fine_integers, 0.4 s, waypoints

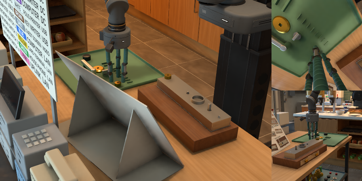R 595 11 859, 0 0 -100, -100 5 0, 38. Camera 1228 1229 1567, -44 -75 -49, -86 50 1
59459,1147,85933,21599,-22812,34,3761

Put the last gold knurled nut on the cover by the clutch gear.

59405,1252,84058,21620,-22827,74,3760
